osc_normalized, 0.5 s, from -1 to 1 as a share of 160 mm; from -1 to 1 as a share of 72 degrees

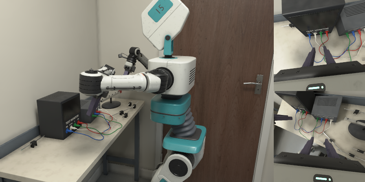R 419 -110 222, 19 40 -89, 35 -88 -32, 50. L 439 221 144, 42 6 -91, 15 -99 0, 36. Base. Camera -253 1155 561, 39 -89 -25, -91 -41 1

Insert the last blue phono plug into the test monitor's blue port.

done
